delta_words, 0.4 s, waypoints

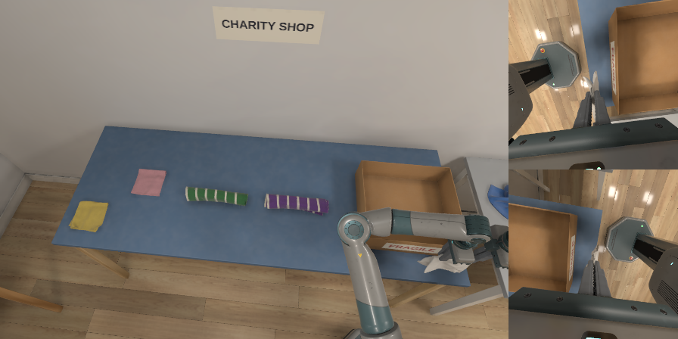R 756 1135 327, -12 99 2, -11 0 -99, 3. L 660 1136 337, 12 99 -1, 10 0 100, 8. Base. Camera 2245, -1 85 53, 100 2 0

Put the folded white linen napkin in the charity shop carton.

R left 1 up 1 near 2 close 3 L left 1 up 1 near 2 close 2 B517497500
